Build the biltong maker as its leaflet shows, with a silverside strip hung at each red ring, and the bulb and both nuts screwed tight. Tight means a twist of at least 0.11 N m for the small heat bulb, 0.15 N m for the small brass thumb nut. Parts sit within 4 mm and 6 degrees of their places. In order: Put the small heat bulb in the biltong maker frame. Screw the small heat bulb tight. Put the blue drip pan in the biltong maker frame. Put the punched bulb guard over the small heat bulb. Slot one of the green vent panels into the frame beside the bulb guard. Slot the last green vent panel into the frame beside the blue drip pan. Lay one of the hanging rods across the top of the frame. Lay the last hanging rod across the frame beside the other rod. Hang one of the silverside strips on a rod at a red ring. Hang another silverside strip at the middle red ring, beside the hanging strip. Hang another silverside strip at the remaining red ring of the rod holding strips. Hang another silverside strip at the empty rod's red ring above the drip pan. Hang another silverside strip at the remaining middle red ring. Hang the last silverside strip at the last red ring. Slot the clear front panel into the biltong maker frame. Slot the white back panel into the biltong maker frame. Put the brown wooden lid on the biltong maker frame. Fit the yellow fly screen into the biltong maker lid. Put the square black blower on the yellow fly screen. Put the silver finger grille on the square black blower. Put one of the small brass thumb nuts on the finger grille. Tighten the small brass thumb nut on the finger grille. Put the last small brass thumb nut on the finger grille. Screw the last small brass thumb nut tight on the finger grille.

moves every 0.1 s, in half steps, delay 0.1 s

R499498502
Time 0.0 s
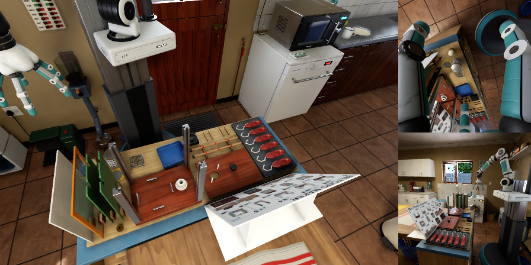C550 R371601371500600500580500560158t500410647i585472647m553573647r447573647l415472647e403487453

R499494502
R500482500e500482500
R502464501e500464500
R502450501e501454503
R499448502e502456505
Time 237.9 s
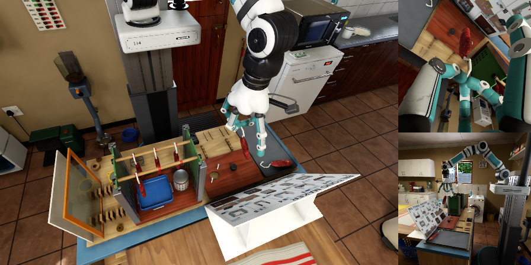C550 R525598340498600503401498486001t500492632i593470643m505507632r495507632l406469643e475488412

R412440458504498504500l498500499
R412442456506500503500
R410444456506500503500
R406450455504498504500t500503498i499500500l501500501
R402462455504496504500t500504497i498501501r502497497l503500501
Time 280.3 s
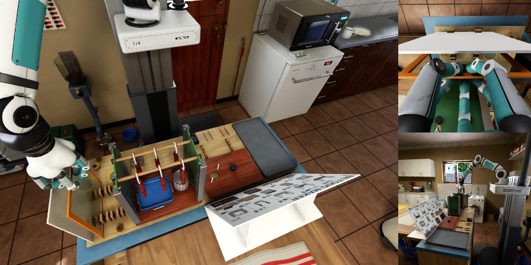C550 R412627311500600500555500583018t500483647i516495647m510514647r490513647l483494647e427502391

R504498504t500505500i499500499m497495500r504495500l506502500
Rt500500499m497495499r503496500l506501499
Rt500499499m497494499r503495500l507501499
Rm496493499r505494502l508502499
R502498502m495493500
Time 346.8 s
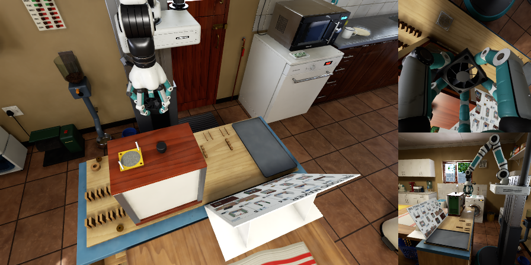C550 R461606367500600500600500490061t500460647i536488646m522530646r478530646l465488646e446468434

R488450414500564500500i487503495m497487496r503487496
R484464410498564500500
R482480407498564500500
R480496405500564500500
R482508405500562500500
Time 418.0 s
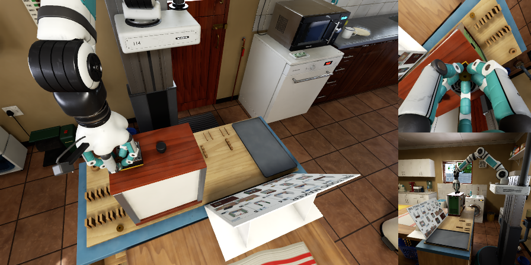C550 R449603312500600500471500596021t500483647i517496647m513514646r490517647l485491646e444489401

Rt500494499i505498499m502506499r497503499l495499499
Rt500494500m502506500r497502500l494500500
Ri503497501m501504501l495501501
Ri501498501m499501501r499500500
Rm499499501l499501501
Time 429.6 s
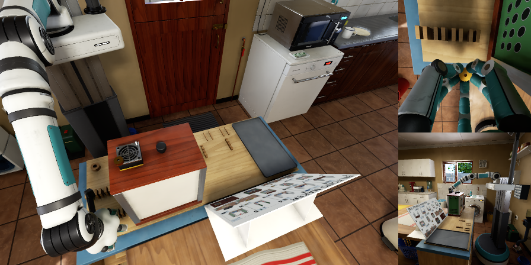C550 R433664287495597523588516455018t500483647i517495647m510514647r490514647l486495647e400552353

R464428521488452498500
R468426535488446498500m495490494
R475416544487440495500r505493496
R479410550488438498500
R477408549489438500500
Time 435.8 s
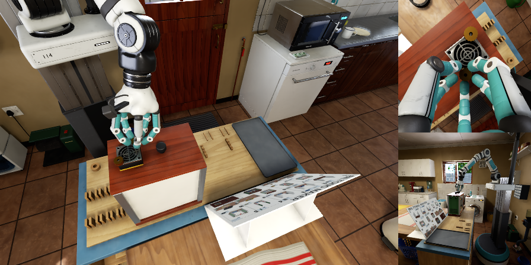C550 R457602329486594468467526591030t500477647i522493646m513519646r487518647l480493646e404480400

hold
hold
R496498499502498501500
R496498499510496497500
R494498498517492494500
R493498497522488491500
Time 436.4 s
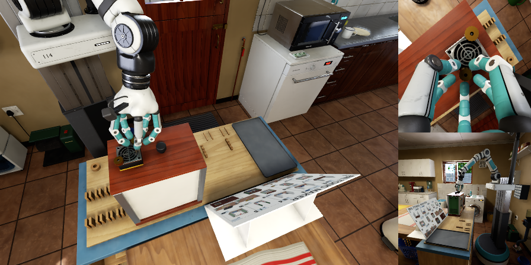C550 R457602329488595472465522591033t500475647i524492647m514520647r485520647l477493647e404480399

R493498497527486491500
R493500495527486491500
R495498496527488491500
R494498498523490490500
R494498498518490492500
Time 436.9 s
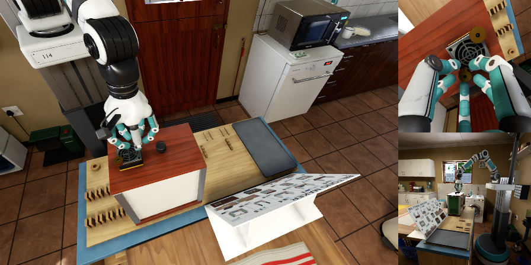C550 R457603328497600494456504589033t500475647i524492647m514520647r485520647l477493647e401482394

hold
hold
hold
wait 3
R494500500
hold
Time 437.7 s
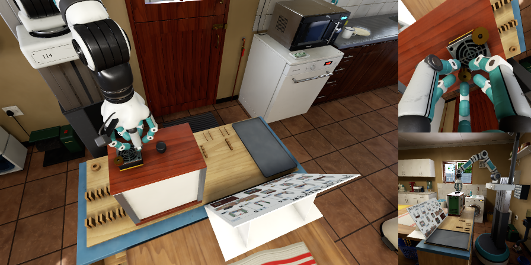C550 R456603328500600500453500588033t500475647i524492647m514520647r485520647l477493647e400483392

R496498500
hold
Rt500501500i499500500m499499500r501499500l501500500
Rt500505500i496501500m497496500r503496500l504501500
Rt500506500i495502500m497495500l505502500
Rt500506500i495502500m497495500r504495500l505502500
Rt500506500i495502500m497495500r504495500l505502500
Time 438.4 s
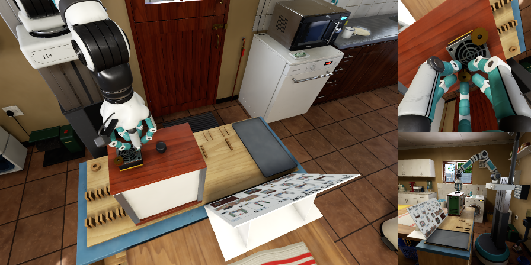C550 R456603328500600500453500588026t500480647i521493647m512517647r487517647l480493647e400483392

Rt500506500i494502500m496495500r504495500l505502500
Rt500500499i494502499m499499499r501499499l501500499
Ri494502500l500500499
Rt500507497i495501497m495493496r505493496l507502497
Rt500509497i493502496m494491496r507491496l510503496
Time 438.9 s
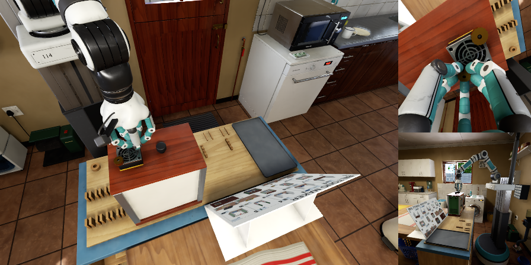C550 R456603328500600500453500588020t500482647i515495648m510514648r489515648l482494647e400483392

R497498501502502501500m494492496
R496498500502532501500
R496498500500572500500i493502496r505492495
R496498500498598499500r505491495l508504496
R496498500498604499500t500508496i492502495m492492495r506490494l509504495
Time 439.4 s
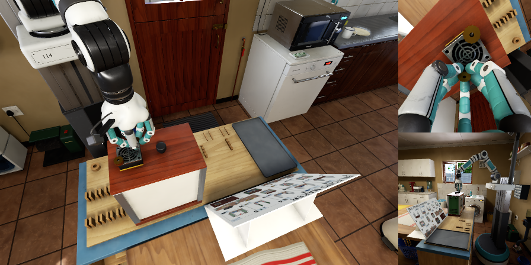C550 R456603328500600501476499597018t500483648i515495647m510513648r490514648l483494647e400483391

R497498501500606500500t500509496i491503495m492491494l510504495
R497498501500606500500m491491494r507489494l511504495
R497498501500606500500i490503495
R497498501500604500500
R496498500500604500500i490502494r507489493
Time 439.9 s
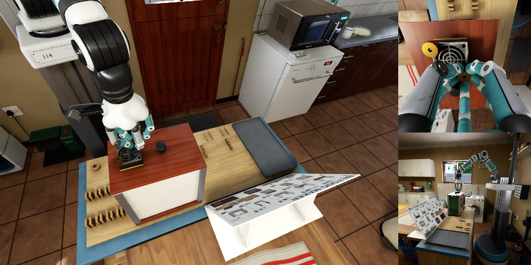C550 R456603328500600500567500575017t500484648i515495647m510513648r490514648l484495647e400483392

R496498500500606500500
R496498499500606500500
R496498499500606500500
R496498500500606500500
R497498501500606500500
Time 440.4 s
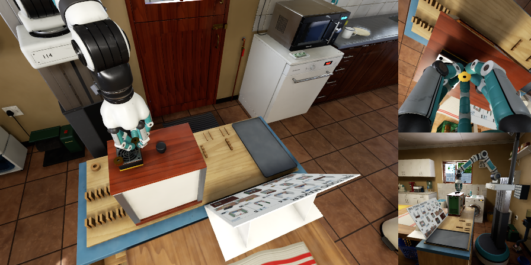C550 R456603328500600500599500487017t500484648i515495647m510513648r491514648l484495647e400483391

R497498501500604500500
R497498501500604500500
R496498500500606500500
R496498500500606500500
R496498500500606500500
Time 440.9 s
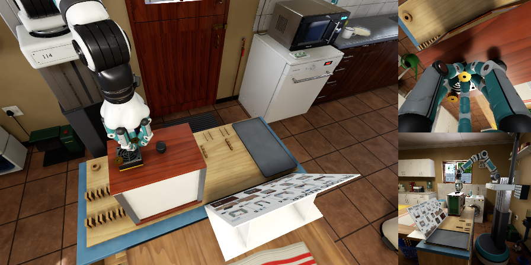C550 R456603328500600500546500411017t500484648i515495647m510513648r491514648l484495647e400483391

R496498500500606500500
R496498500500606500500
R497498501500604500500
R497498501500604500500
R497498503498606499500m490492494r506489494l511504494
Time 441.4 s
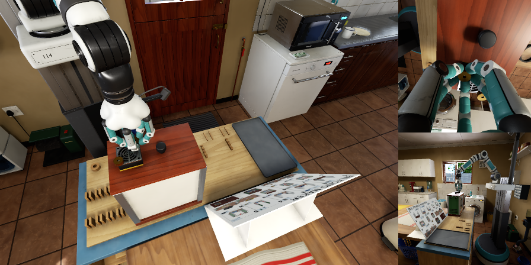C550 R456603328499600501452500412017t500484648i515495647m510513648r491514648l484495647e400483391

R497498503498606499500
R497498503500606500500
R496498500500606500500
R496498500500606500500
R497498501498604499500
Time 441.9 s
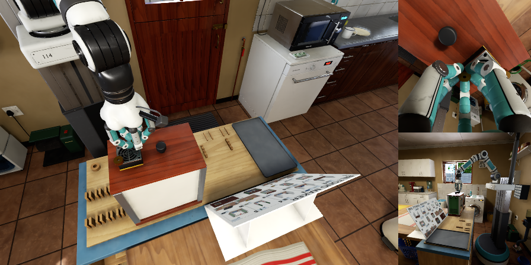C550 R456603328500600500400500490017t500484648i515495647m510514648r490514648l484495647e400483391

R497498501500604500500
R497498501500574500500
R497498501500534500500
Ri491503495r506488493
hold
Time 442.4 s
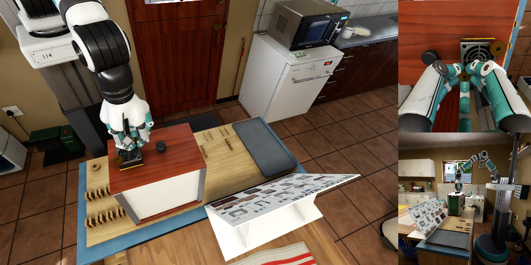C550 R456603328500600501419499559017t500484648i515495647m510514648r490514648l484495647e400483391

Rt500508496i492502496m491492494r505489494l510504495
Rt500504499i496501499m496496498r503495498l504502498
Rt500499500i500499500m501500500r500501500l499500500
hold
Ri500500499m500501499r500500499
Rt500499499i501500499r499500499l499500499
Rt500498500i502499500m500502500r498501500l498499500
Rt500494500i505498500m503505500r496505500l495498500
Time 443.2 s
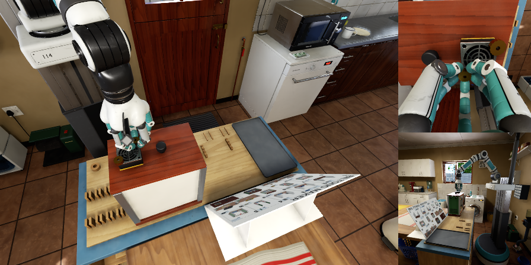C550 R456603328500600501419499559022t500482647i517495647m512515648r489515648l482494647e400483391

Rt500494500i506498500m503506499r497505500
Rt500497499i504498500m502503499r498503499l497499499
Ri501499500m500500499
Rr500499500
R496498500500498500500r500499500
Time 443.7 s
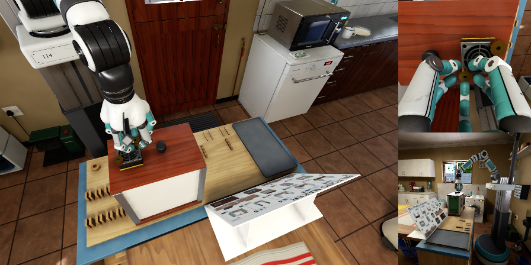C550 R456603328500600500419500559031t500477647i522493647m514519647r486519647l478493647e400483391

R496498500500468500500
R496498500500428500500
R497498501501402498500
R497498501501394498500
R496498499500394500500
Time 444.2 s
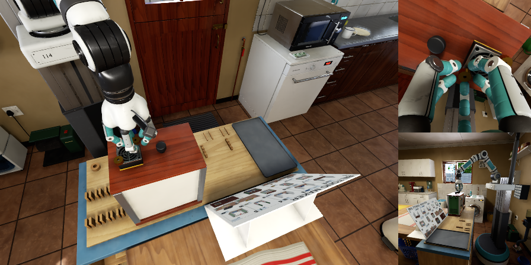C550 R456603328500600501400500508031t500477647i522493647m514519647r486519647l478492646e400483391

R496498499500394500500
R497498501501394498500
R497498501501394498500
R496498500500394500500
R496498500500394500500
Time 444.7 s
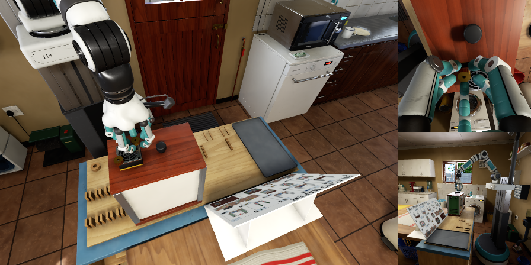C550 R456603328500600500445500416031t500477647i522493647m514519647r486519647l478492646e400483391

R496498500501394498500
R496498500501394498500
R496498500500394500500
R497498501500394500500
R497498501500394500500
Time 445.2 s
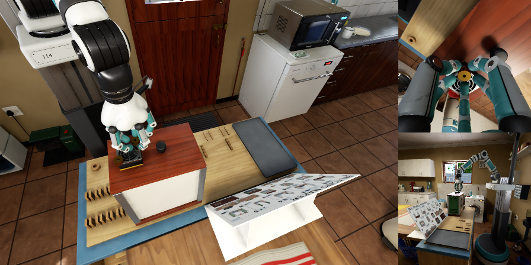C550 R456603328500600500530500405031t500477647i522493647m514519647r486519647l478492646e400483391

R497498501500394500500
R496498500500394500500
R496498500501394498500
R496498500501394498500
R497498501500394500500
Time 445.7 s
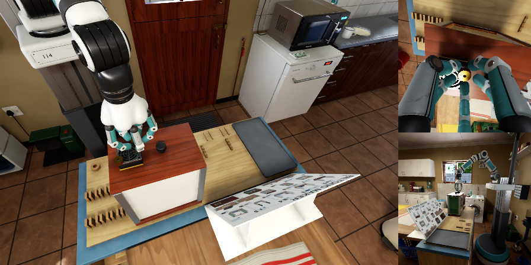C550 R456603328500600500598500481031t500477647i522493647m514519647r486519647l478492646e400483391

R497498501500394500500
R497498501500394500500
R496498500500394500500
R496498500500394500500
R496498500501396498500
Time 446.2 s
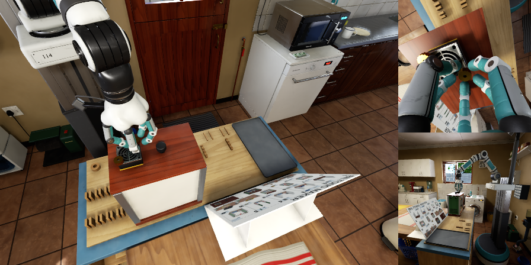C550 R456603328500600500577500564031t500477647i522493647m514519647r486519647l478492646e400483391

R497498501501394498500
R497498501498394499500
R497498501498396499500
R496496500500426500500
R496496500500466500500
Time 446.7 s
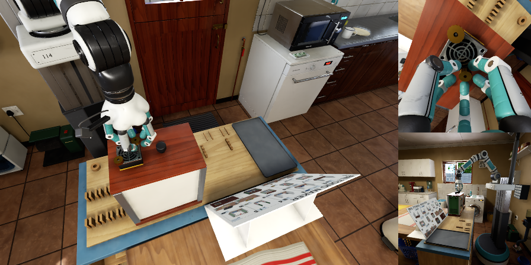C550 R457603328500600500493500600031t500477647i522493647m514519647r486519647l478492646e400483392

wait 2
Rt500501500i499500500r501499499
Rt500504500i496502500m498496500r503496499l504501500
Rt500505500i495502500m497496500r504495500l504502500
Rt500505500i495502500m497496500l504502500
Rt500505500i494502500m497496500r503496500l505502500
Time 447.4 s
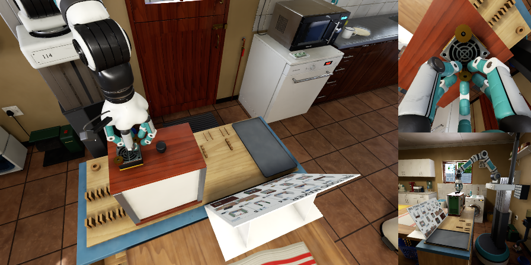C550 R456603328500600500486500599024t500480647i519494647m512517647r488516647l480493647e400483392

Rt500505500i494502500m499499500r504495500l505501500
Rt500500499i499500499r501499499l505501500
Rt500503498i495501497m497496497r503496497l503501498
Rt500506496i490503494m494491495r506492494l507502495
Rt500508496i488504493m493490494r507490494l509503494
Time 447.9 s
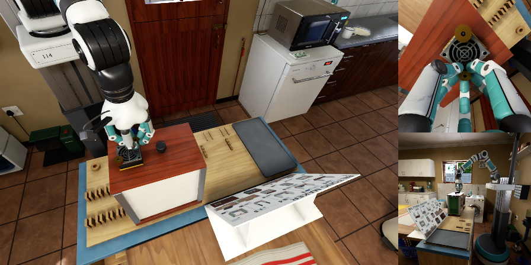C550 R456603328500600500486500599020t500483647i517495648m511515647r490514647l484495647e400483392

R496498500500502500500i488504494
R496498500500532500500l508503496
R497498501500572500500
R497498501500578500500t500507497l508504496
R497498501501556498500
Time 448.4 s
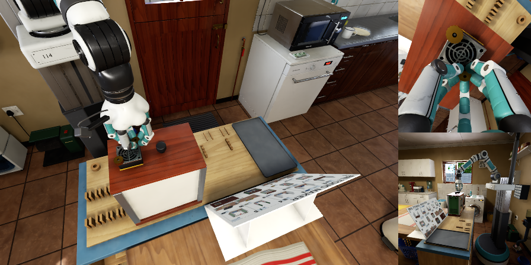C550 R456603328500600500511500599018t500484646i516495647m511514647r490513647l484495646e400483392

R497498501501540498500
R496498500500536500500
R497498501500534500500
R497498501500536500500
R497498501500556500500
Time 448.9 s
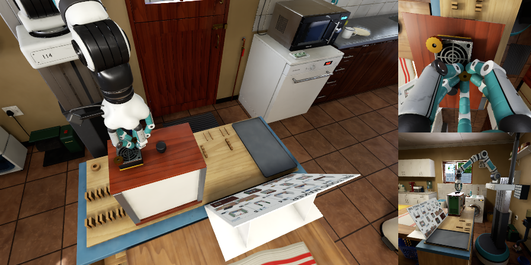C550 R456603328500600500551500586018t500484647i516495647m511514647r490513647l484495646e400483391

R496498500500584500500
R496498500500600500500
R497498501500604500500
R498498499500606500500
R498498499500606500500
